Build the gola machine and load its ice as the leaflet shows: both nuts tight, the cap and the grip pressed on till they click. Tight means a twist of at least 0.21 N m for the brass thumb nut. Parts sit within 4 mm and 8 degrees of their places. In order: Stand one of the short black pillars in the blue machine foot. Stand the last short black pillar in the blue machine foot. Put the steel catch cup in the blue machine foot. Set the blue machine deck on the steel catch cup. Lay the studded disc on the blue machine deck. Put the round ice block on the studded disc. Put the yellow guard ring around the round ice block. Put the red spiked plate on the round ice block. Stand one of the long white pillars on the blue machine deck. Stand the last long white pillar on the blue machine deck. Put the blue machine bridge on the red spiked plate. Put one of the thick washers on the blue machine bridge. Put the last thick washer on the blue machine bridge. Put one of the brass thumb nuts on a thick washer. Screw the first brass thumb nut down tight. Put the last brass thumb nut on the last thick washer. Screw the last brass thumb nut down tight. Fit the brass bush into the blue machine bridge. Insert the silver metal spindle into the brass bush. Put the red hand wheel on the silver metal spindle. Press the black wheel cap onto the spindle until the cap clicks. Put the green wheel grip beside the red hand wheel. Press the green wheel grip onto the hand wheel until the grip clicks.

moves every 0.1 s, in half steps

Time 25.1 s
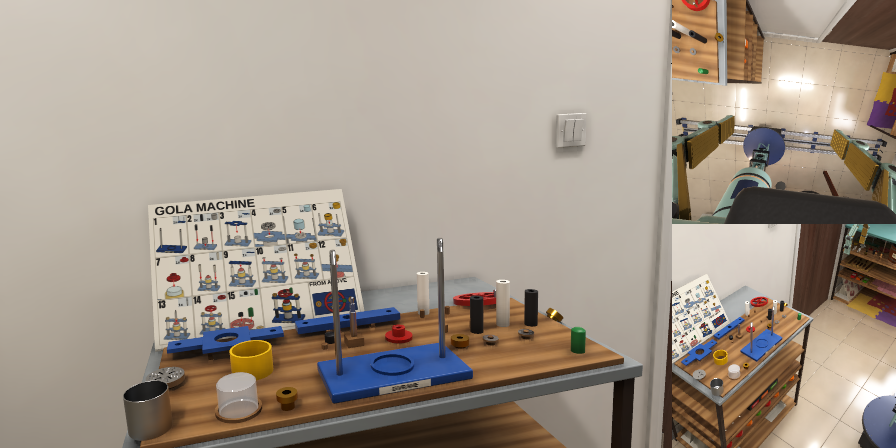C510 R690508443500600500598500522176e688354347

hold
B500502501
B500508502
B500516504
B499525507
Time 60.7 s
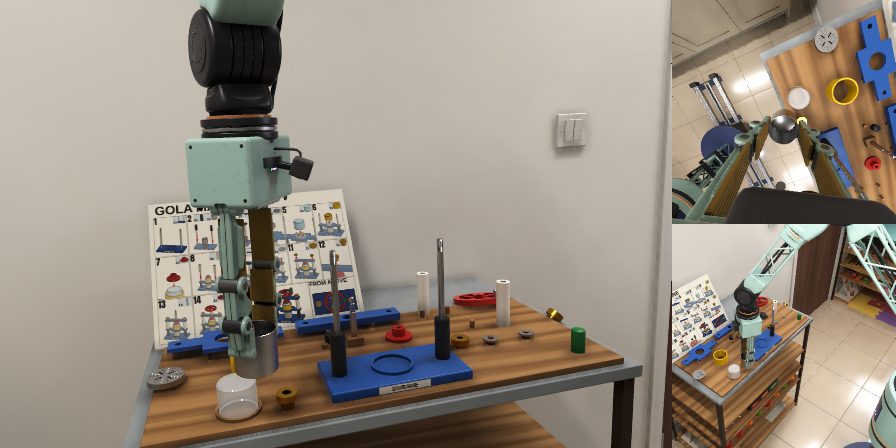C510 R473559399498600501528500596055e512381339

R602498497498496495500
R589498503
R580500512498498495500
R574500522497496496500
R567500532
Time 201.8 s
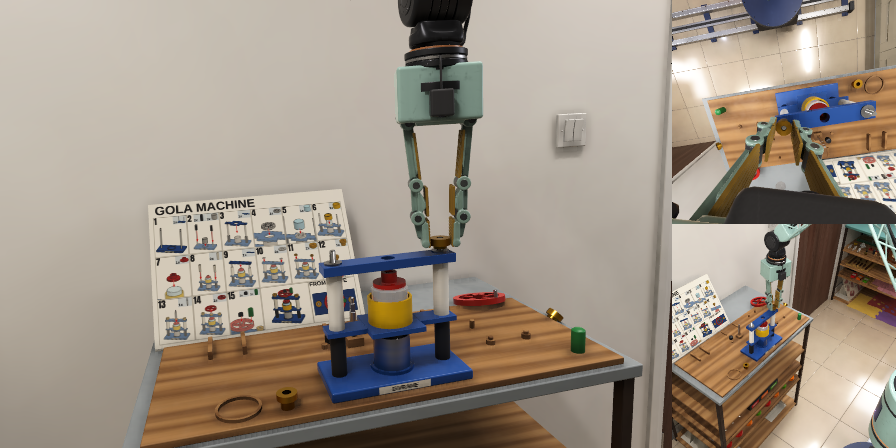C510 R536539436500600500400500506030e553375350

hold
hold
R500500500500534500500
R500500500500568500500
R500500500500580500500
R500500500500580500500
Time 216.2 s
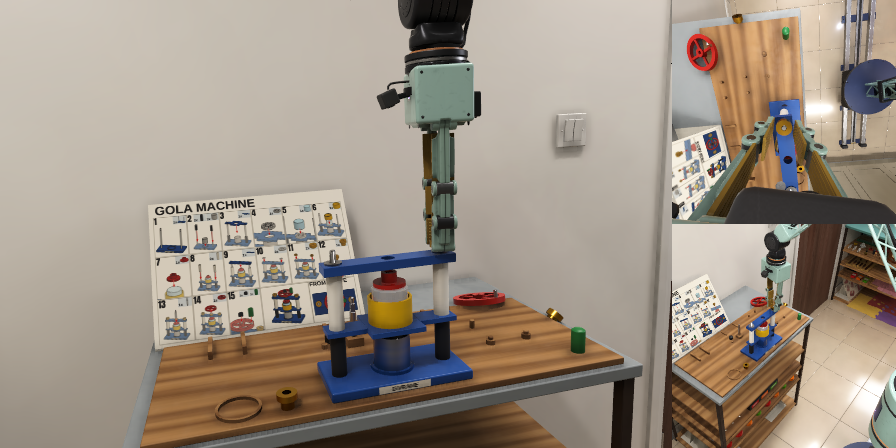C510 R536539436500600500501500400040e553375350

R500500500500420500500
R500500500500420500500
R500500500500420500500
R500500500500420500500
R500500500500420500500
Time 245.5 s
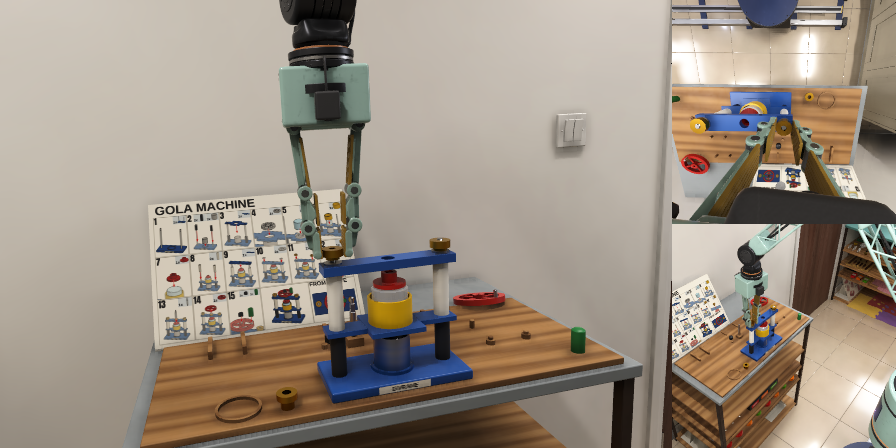C510 R495538425500600500400500495030e531376344

R500500500500580500500
R500500500500578500500
R500500500500580500500
R500500500500580500500
R500500500500580500500
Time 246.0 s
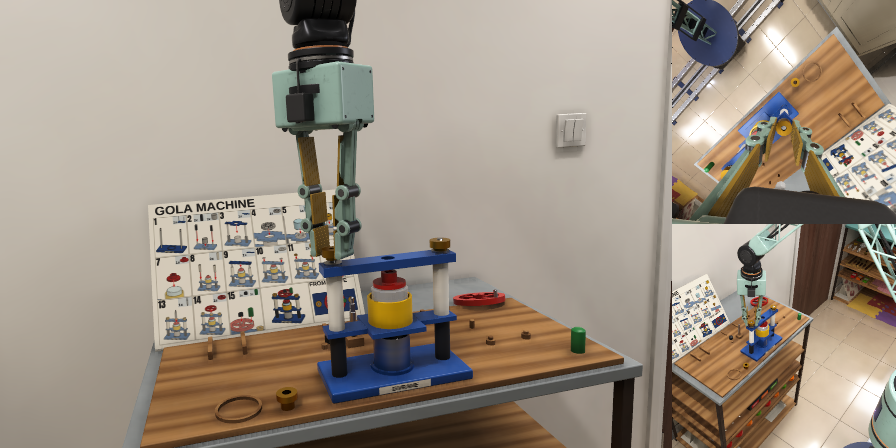C510 R495538426500600500424500565030e531376344

R500500500500580500500
R500500500500580500500
R500500500500580500500
R501500498500580500500
R501500498500580500500
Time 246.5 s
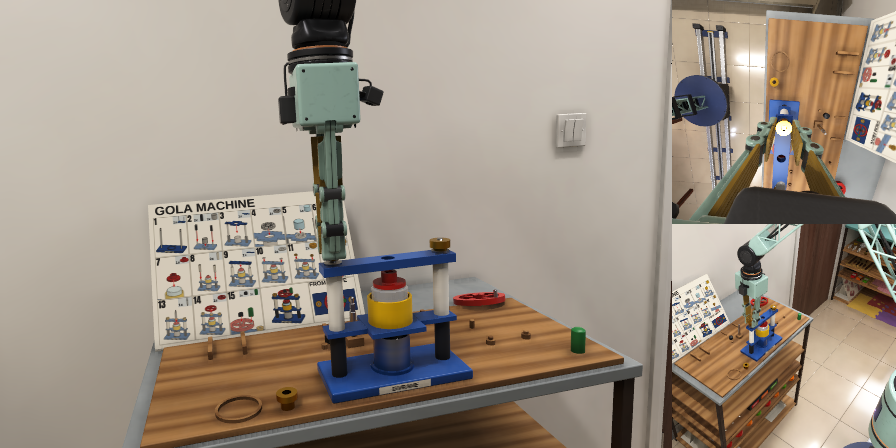C510 R495538426500600500482500598030e531376344

R501500498500580500500
R501500498500580500500
R501500498500582500500
R501500498497580501500
R501500498497580501500
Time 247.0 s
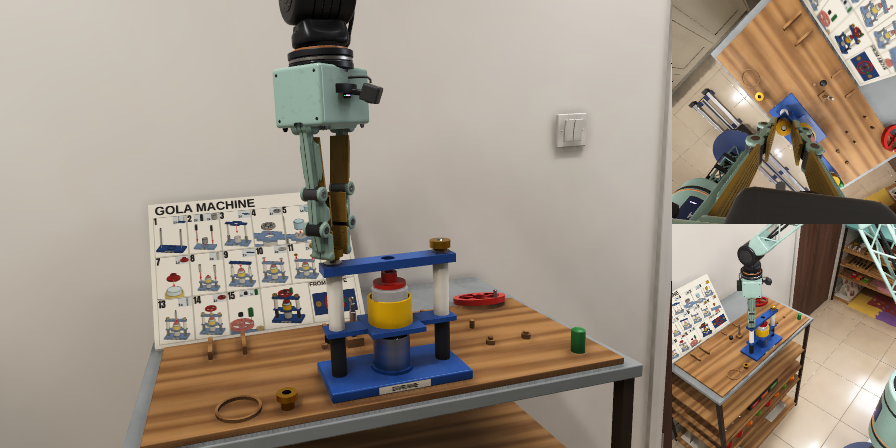C510 R495538426500600500562500579030e531376344

R501500498500580500500
R501500498500580500500
R501500498500580500500
R501500498497580501500
R499500497497580501500
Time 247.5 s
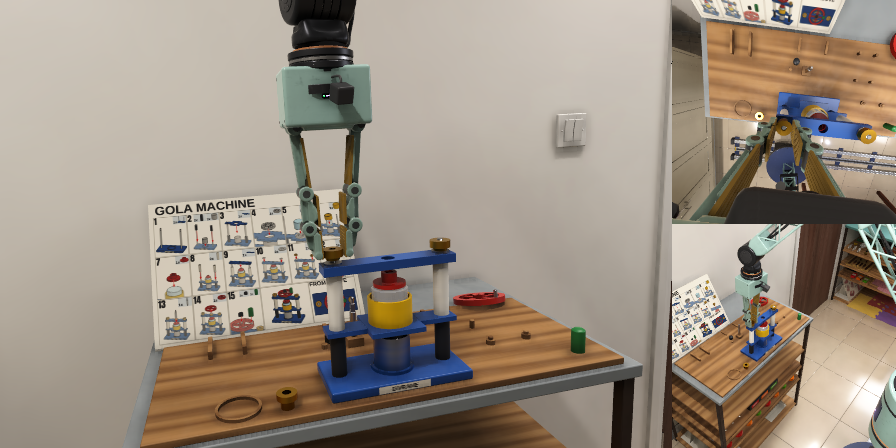C510 R495538426500600500599500515030e531376344

R499500497498582499500
R499500497500580500500
R501500498500580500500
R501500498499580502500
R499500497499580502500
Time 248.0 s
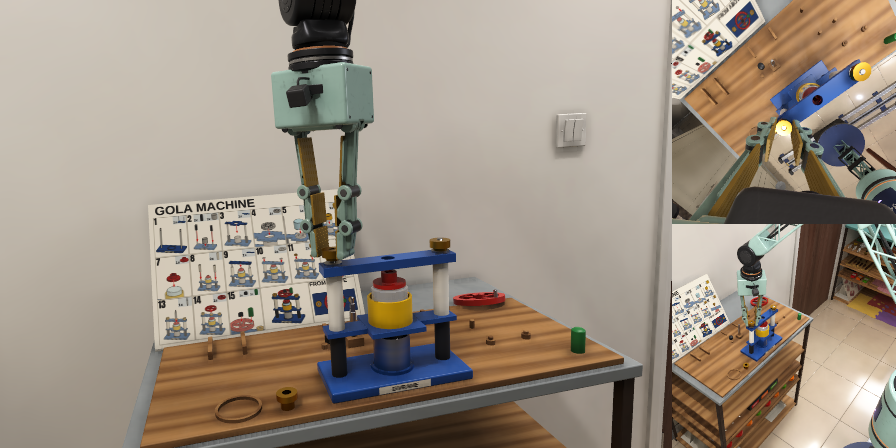C510 R495538426500600500582500442030e531376344

R499500497500580500500
R499500497500580500500
R499500497499580502500
R498500499499580502500
R498500499500580500500
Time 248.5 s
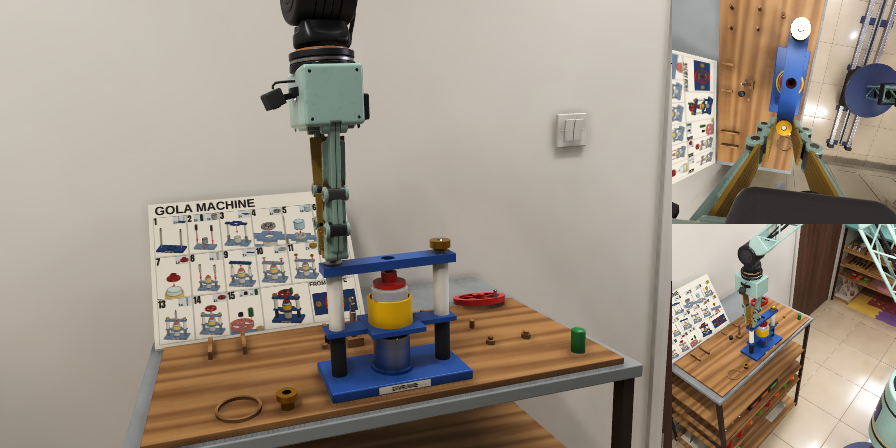C510 R495538426500600500527500404030e531376344

R498500499500580500500
R498500499499580502500
R498500499499580502500
R498500499500580500500
R498500499500580500500
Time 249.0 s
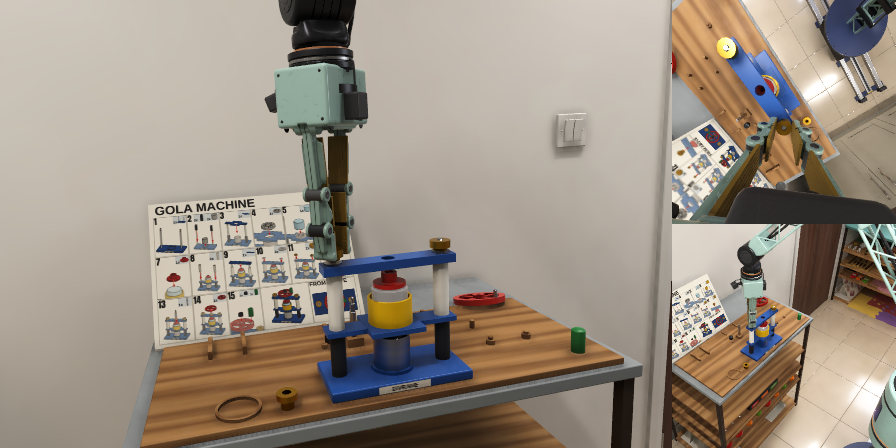C510 R495538426500600500446500416030e531376344

R500500500499570502510
R500500500499540502500
hold
hold
R500500500500490500500
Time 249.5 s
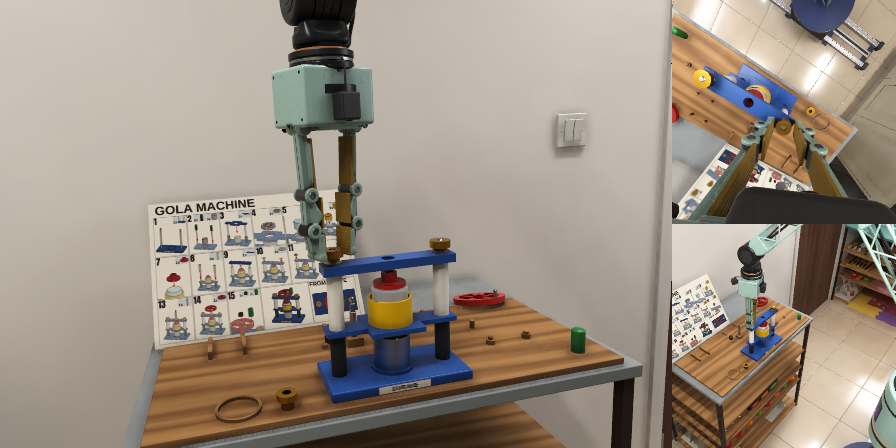C510 R495538426500600500422500438040e531376344

R500500500500460500500
R500500500500430500500
R500500500500420500500
R500500500500420500500
R500500500500420500500
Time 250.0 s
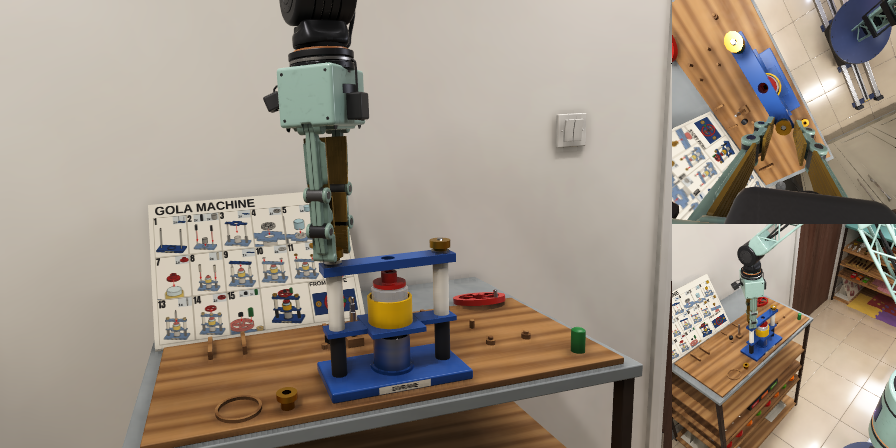C510 R495538426500600500469500405040e531376344

R500500500500418500500
R500500500500420500500
R500500500500420500500
R500500500500420500500
R500500500500420500500
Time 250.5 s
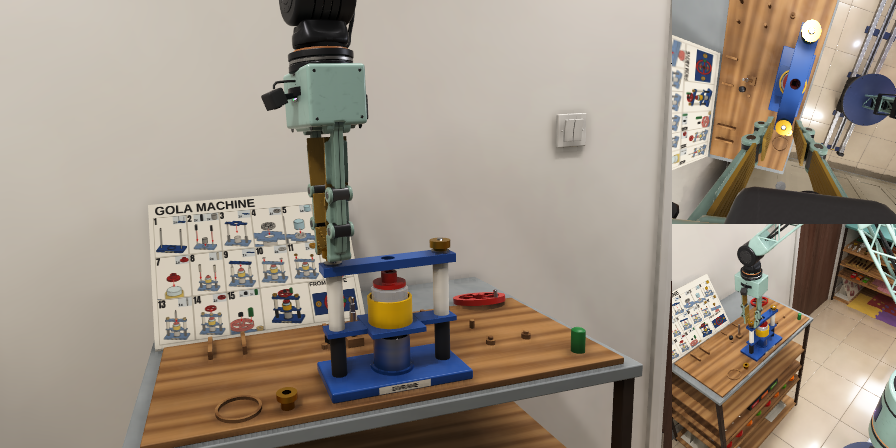C510 R495538426500600500543500410040e531376344

R500500500500420500500
R500500500500420500500
R500500500500420500500
R500500500500420500500
R500500500500420500500
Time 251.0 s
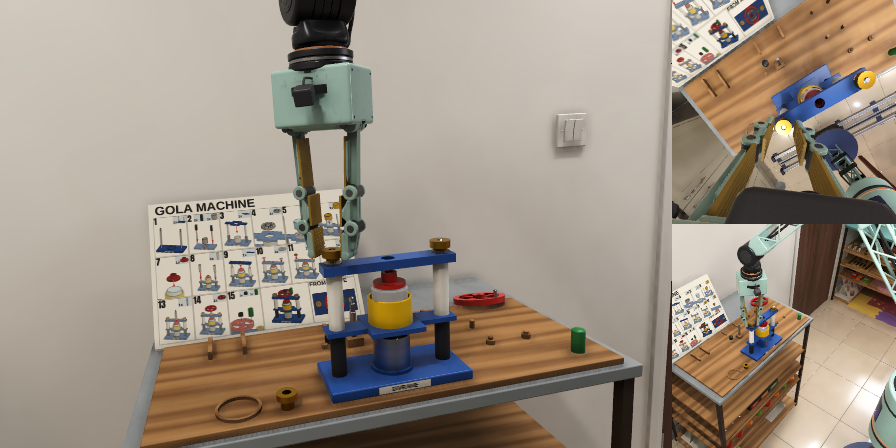C510 R495538426500600500591500458040e531376344

R500500500500420500500
R500500500500420500500
R500500500500420500500
R500500500500420500500
R500500500500420500500
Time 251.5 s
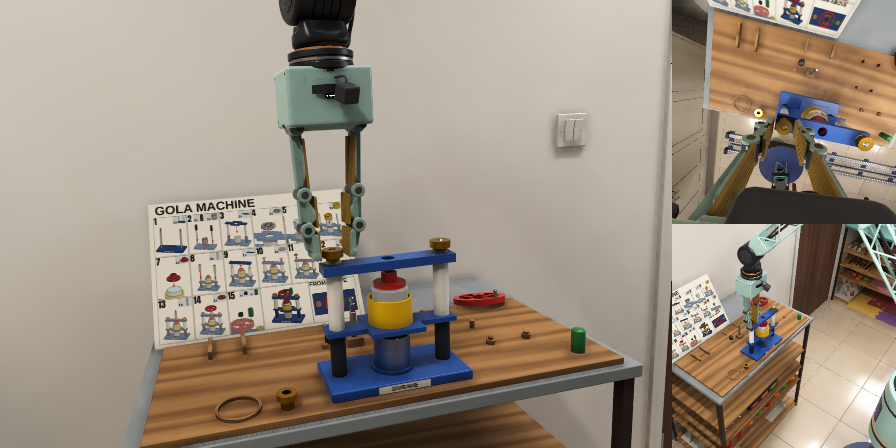C510 R495538426500600500592500539040e531376344

R500500500500422500500
R500500500500420500500
R500500500500420500500
R500500500500420500500
R500500500500420500500
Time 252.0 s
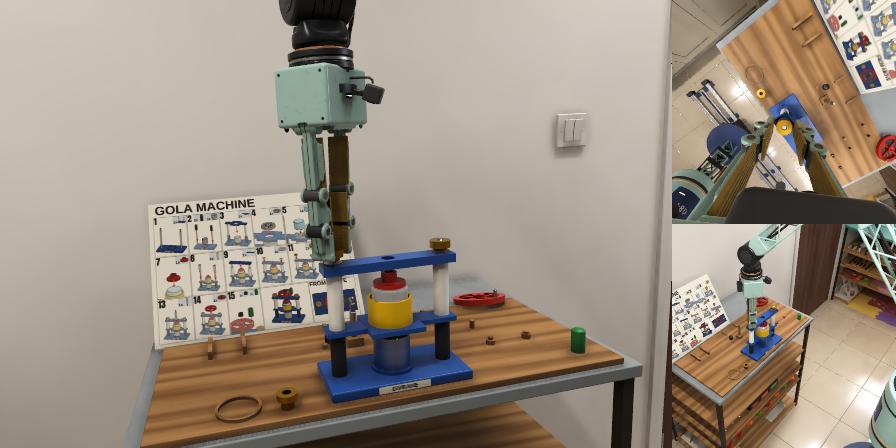C510 R495538426500600500540500592040e531376344

R500500500500420500500
R500502500500420500500
R500502500500420500500
R500500500500420500500
R500498500500420500500
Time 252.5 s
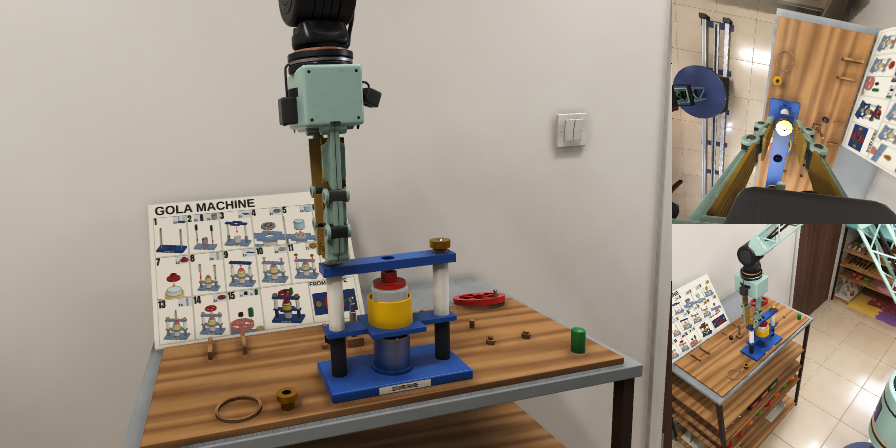C510 R495538426500600500465500594040e531376344

R500500500500420500500
R500500500500420500500
R500500500500420500500
R500500500500420500500
R500500500500420500500
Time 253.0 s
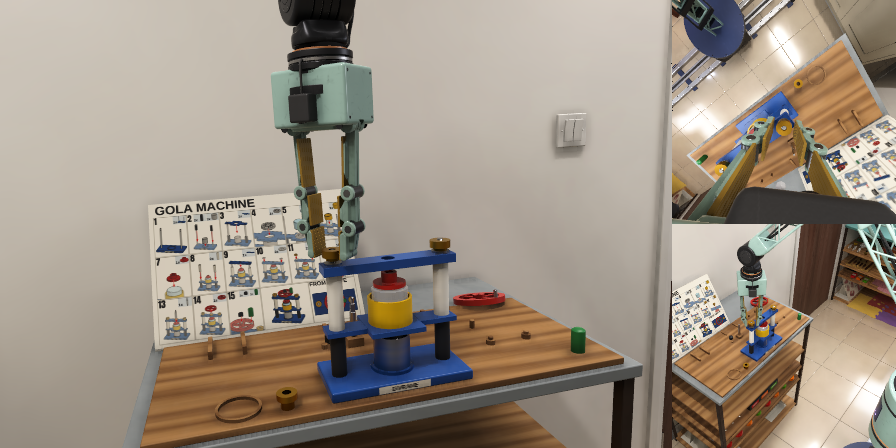C510 R495538426500600500410500544040e531376344

R500500500500420500500
R500500500499420502500
R500500500499436502500
R500500500500468500500
hold
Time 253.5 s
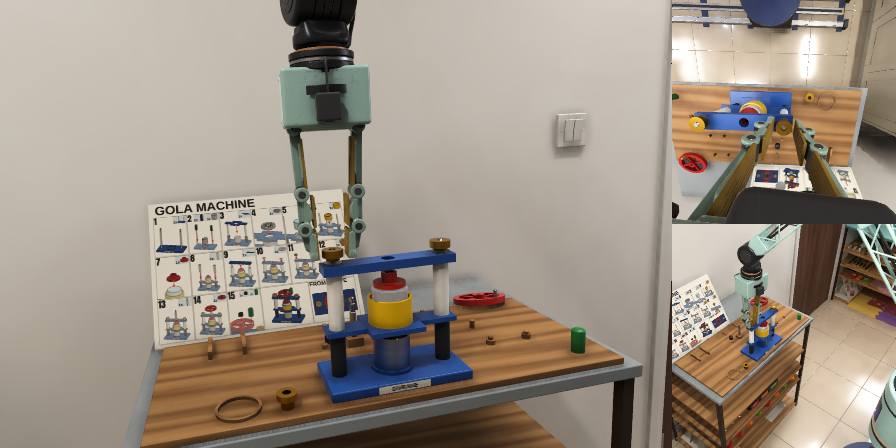C510 R495538425500600500401500485040e531376344

R500500500
R502502501500500500481
R500500500
hold
hold
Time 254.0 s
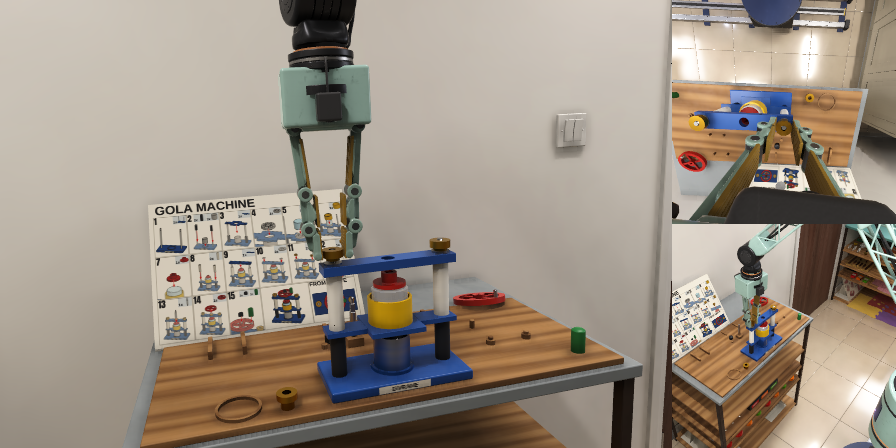C510 R495538426500600500401500485031e531376344

hold
hold
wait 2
R500500500500534500500
R500500500500568500500
R500500500500582500500
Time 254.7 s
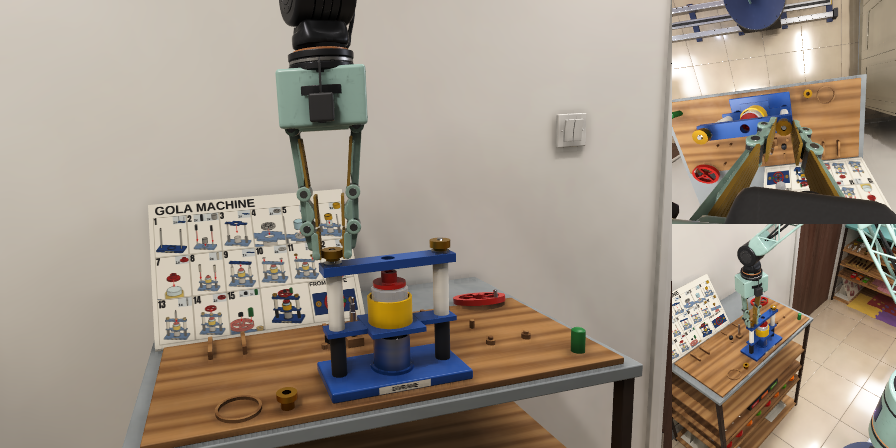C510 R495538426500600500400500510030e531376344

R500500500500582500500
R500500500500580500500
R500500500500580500500
R500500500500580500500
R500500500500580500500
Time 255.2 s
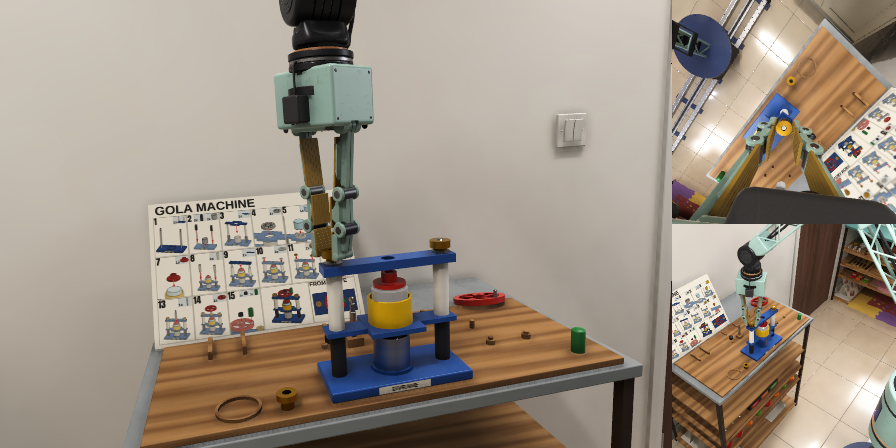C510 R495538426500600500435500576030e531376344

R500500500500580500500
R500500500500580500500
R500500500500580500500
R501500498500580500500
R501500498500580500500
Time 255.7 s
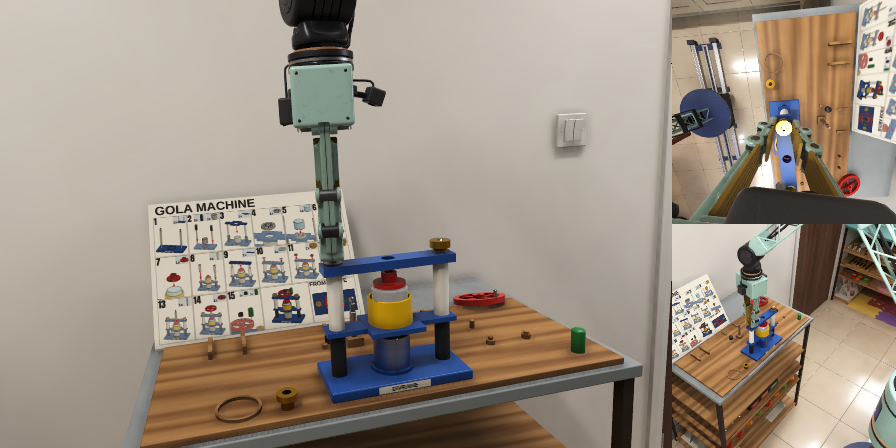C510 R495538426500600500505500600030e531376344

R501500498500580500500
R501500498500580500500
R501500498500580500500
R501500498500580500500
R501500498500580500500
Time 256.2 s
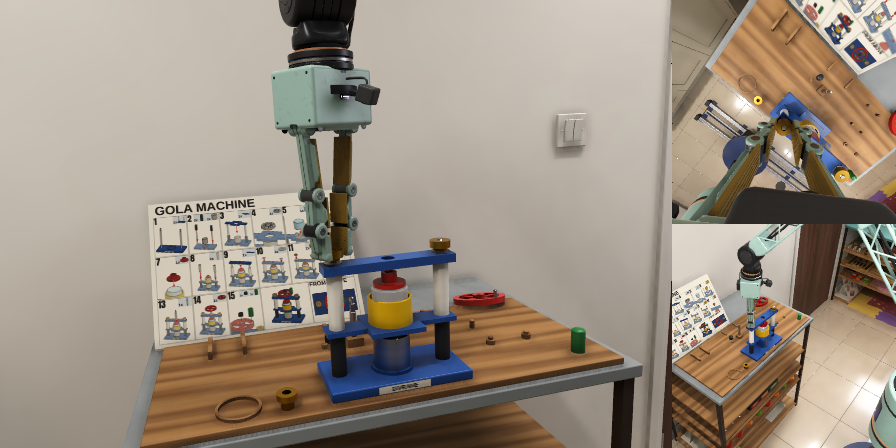C510 R495539426500600500573500569030e531376344

R501500498499582502500
R501500498497580501500
R501500498498580499500
R499500497500580500500
R499500497500580500500
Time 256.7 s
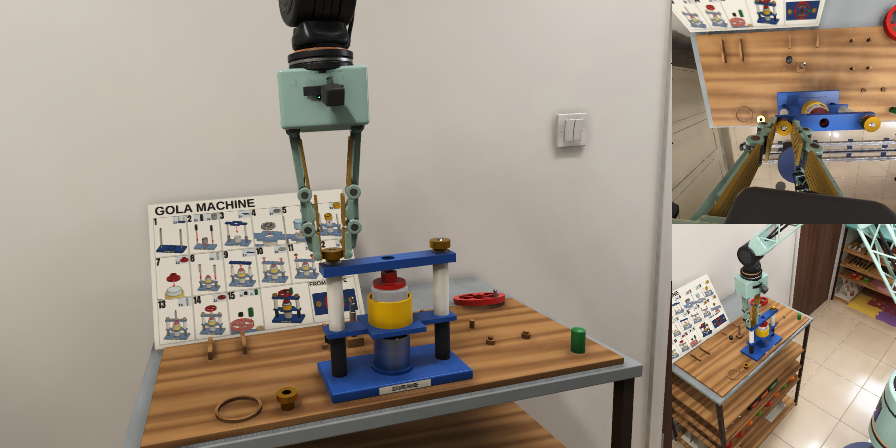C510 R495539426500600500600500499030e531376344

R499500497499580502500
R501500498499580502500
R501500498499580502500
R499500497497580501500
R499500497499580502500
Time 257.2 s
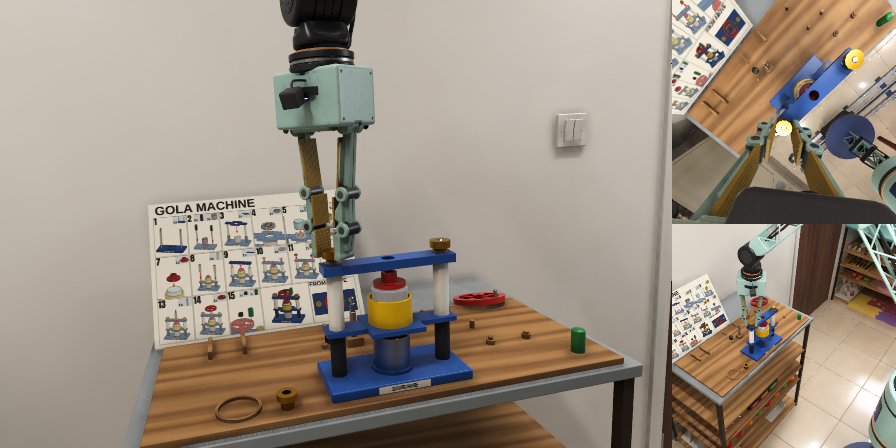C510 R495539426500600500572500430030e531376345

R499500497500580500500
R499500497500580500500
R498500499500580500500
R498500499499580502500
R498500499499580502500
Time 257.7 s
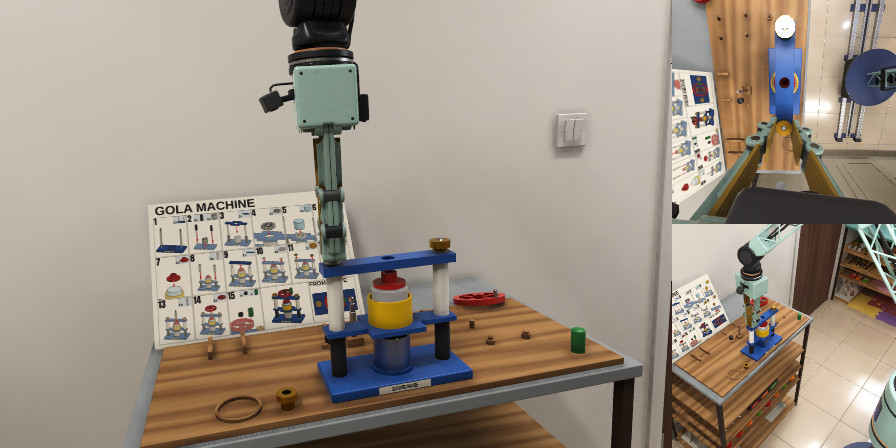C510 R495539426500600500512500401030e531376344

R498500499499580502500
R498500499500582500500
R498500499500580500500
R498500499499580502500
R498500499499570502510
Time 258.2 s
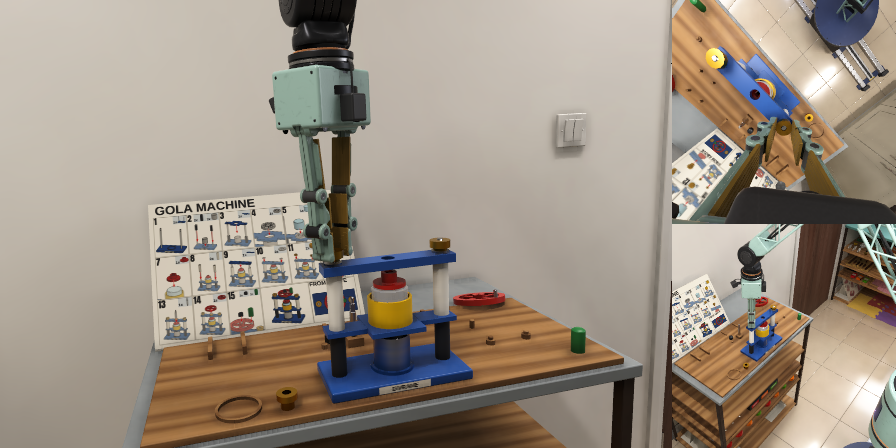C510 R495539426500600500440500420030e531376344

R500500500499540502500
hold
hold
R500500500500490500500
R498500499500460500500
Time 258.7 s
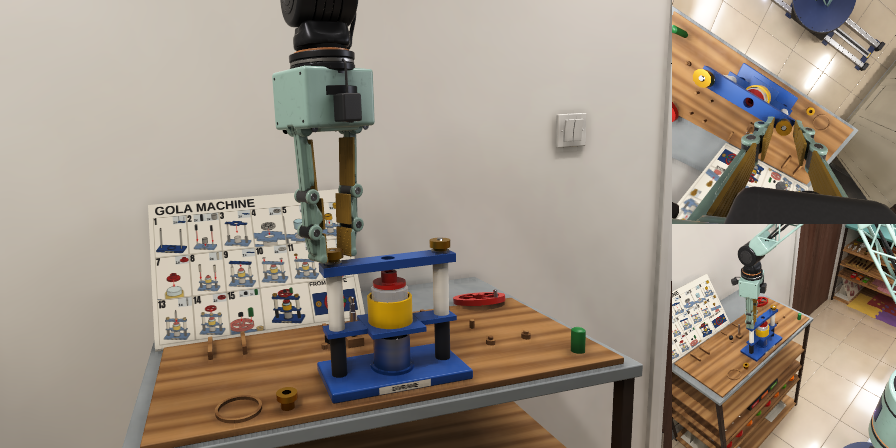C510 R495539426500600500423500436040e531376344

R498500499500430500500
R500500500500420500500
R502500501500420500500
R500500500500420500500
R500500500500418500500
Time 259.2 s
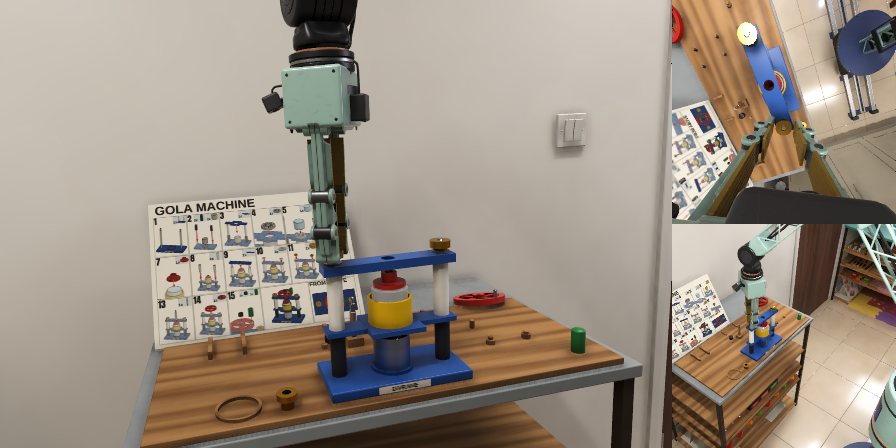C510 R495539426500600500476500403040e531376345

R500500500500420500500
R500500500500420500500
R500500500500420500500
R500500500500420500500
R500500500500420500500
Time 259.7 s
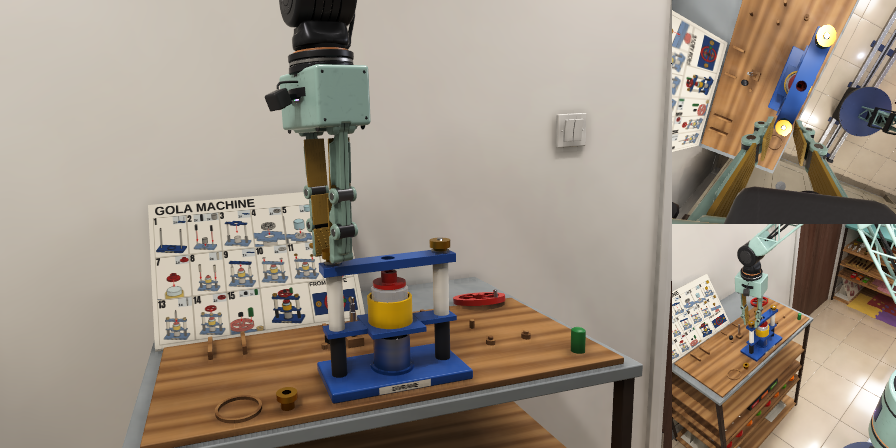C510 R495539425500600500556500417040e531376345

R500500500500420500500
R500500500500420500500
R500500500500420500500
R500500500500420500500
R500500500500420500500
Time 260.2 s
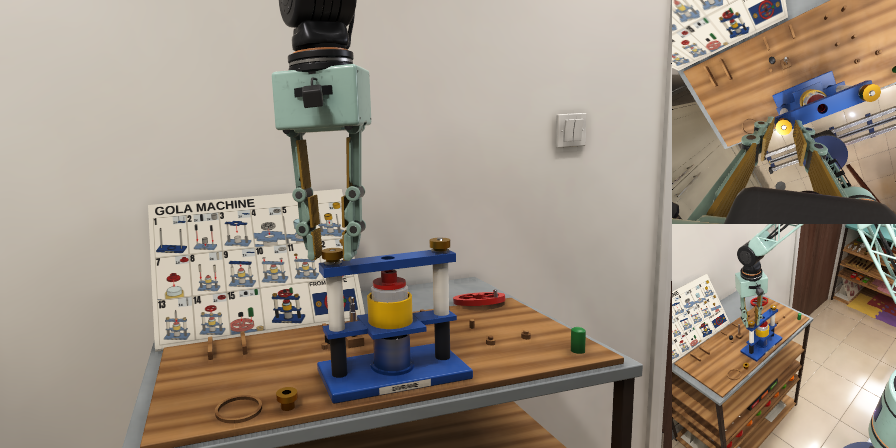C510 R495539425500600500598500479040e531376345

R500500500500420500500
R500500500500420500500
R500500500500420500500
R500500500500420500500
R500500500500420500500
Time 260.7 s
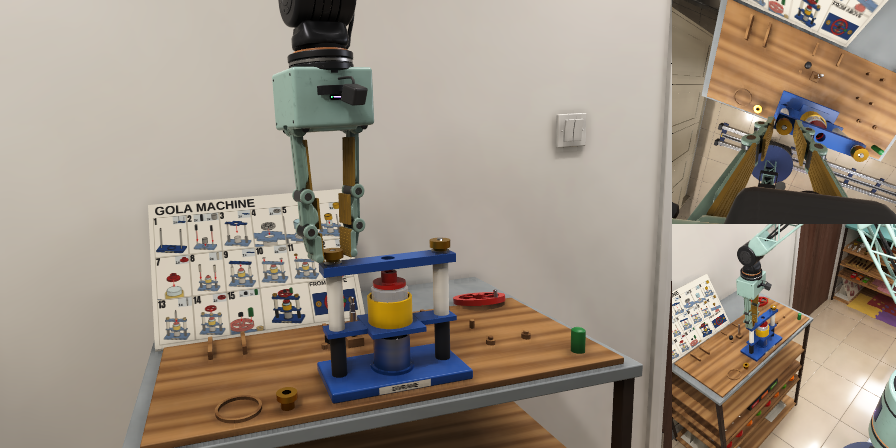C510 R495539425500600500585500553040e531376345

R500500500500420500500
R500500500500420500500
R500500500500420500500
R500500500500420500500
R500500500500420500500
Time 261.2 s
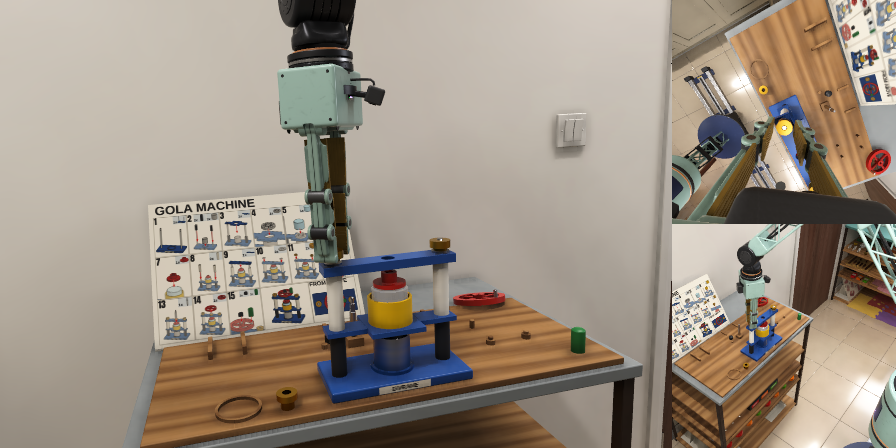C510 R495539425500600500525500597040e531376345

R500500500500420500500
R500500500500420500500
R500500500499420502500
R500500500499420502500
R502500501502420501500
